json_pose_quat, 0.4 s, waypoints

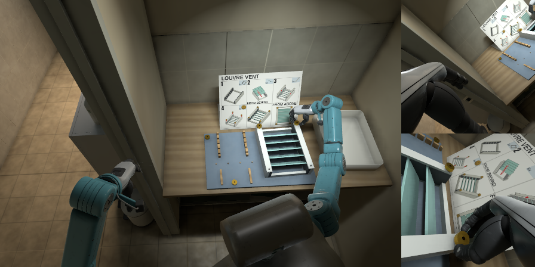R 511 -632 95, 0 0 -100, 94 35 0, 23, tips 15 27 124, 21 64 125, 4 65 125. L 435 217 508, 0 0 -100, -82 57 0, 96, tips 15 12 123, 21 -106 124, 4 -106 125. Base. Camera 54 206 1216, 50 -29 -82, -55 -84 -4
{"right": {"position": [0.511, -0.632, 0.095], "rotation": [0.000, -0.568, -0.823, 0.002], "gripper": 0.023, "thumb": [0.015, 0.027, 0.124], "index": [0.021, 0.064, 0.125], "middle": [0.004, 0.065, 0.125]}, "left": {"position": [0.435, 0.217, 0.508], "rotation": [0.002, 0.462, -0.887, 0.001], "gripper": 0.096, "thumb": [0.015, 0.012, 0.123], "index": [0.021, -0.106, 0.124], "middle": [0.004, -0.106, 0.125]}, "base": [0.000, 0.000, 0.000]}

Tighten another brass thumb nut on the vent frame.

{"right": {"position": [0.511, -0.631, 0.095], "rotation": [-0.001, -0.829, -0.559, 0.001], "gripper": 0.004, "thumb": [0.016, 0.038, 0.121], "index": [0.021, 0.058, 0.124], "middle": [0.004, 0.061, 0.124]}, "left": {"position": [0.434, 0.217, 0.509]}}
